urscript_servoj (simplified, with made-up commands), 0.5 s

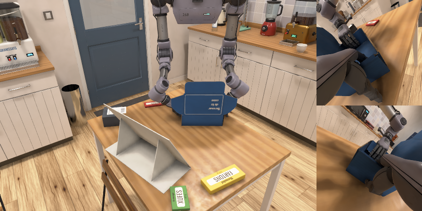R joints -1 -5 80 47 -85 -101, 328 -78 23, -1 25 -97, -8 97 25, 3, tips 16 43 119, 22 60 124, 5 61 124, -12 62 121, -32 67 109. L joints -10 -2 92 37 -81 -92, 301 150 17, 1 -2 -100, -7 100 -2, 93, tips 15 8 124, 25 -99 126, 5 -101 125, -16 -101 122, -39 -99 105. Torso joints 643. Base. Camera 1527 -46 810, -85 -12 -51, -12 99 -4
right: servoj([-0.0222, -0.0884, 1.4024, 0.8118, -1.4911, -1.7673])
right: rq_move(247)
right: set_thumb([0.016, 0.043, 0.119])
right: set_index([0.022, 0.060, 0.124])
right: set_middle([0.005, 0.061, 0.124])
right: set_ring([-0.012, 0.062, 0.121])
right: set_little([-0.032, 0.067, 0.109])
left: servoj([-0.1715, -0.0298, 1.6060, 0.6397, -1.4205, -1.6073])
left: rq_move(8)
left: set_thumb([0.015, 0.008, 0.124])
left: set_index([0.025, -0.099, 0.126])
left: set_middle([0.005, -0.101, 0.125])
left: set_ring([-0.016, -0.101, 0.122])
left: set_little([-0.039, -0.099, 0.105])
set_torso([0.643])
set_base([0.000, 0.000, 0.0000])

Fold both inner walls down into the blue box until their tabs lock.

right: servoj([-0.0120, -0.0903, 1.3571, 0.8213, -1.4710, -1.7760])
right: rq_move(254)
right: set_thumb([0.018, 0.063, 0.110])
right: set_index([0.021, 0.046, 0.119])
right: set_middle([0.005, 0.055, 0.122])
right: set_ring([-0.012, 0.060, 0.120])
right: set_little([-0.032, 0.065, 0.109])
left: servoj([-0.1631, 0.0026, 1.6255, 0.7186, -1.4556, -1.5990])
left: rq_move(69)
left: set_thumb([0.015, -0.008, 0.125])
left: set_index([0.024, -0.092, 0.126])
left: set_middle([0.005, -0.091, 0.125])
left: set_ring([-0.015, -0.092, 0.122])
left: set_little([-0.038, -0.093, 0.107])
